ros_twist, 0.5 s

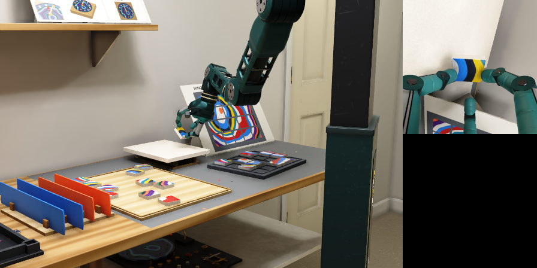R 513 -404 122, 67 -28 -69, 45 -59 67, 46, tips 0 -30 152, 24 14 152, -32 18 152. Base. Camera -233 1374 479, 35 -92 -19, -93 -36 0

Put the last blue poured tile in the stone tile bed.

twist: {linear: {x: -0.185, y: -0.119, z: -0.018}, angular: {x: 0.60, y: 0.32, z: -1.47}}
gripper: {position: 0.031}
thumb: {thumb_x: 0.000, thumb_y: 0.000, thumb_z: 0.000}
index: {index_x: 0.000, index_y: 0.000, index_z: 0.000}
middle: {middle_x: 0.000, middle_y: 0.000, middle_z: 0.000}
cmd_vel: {linear: {x: 0.000, y: 0.000}, angular: {z: 0.000}}
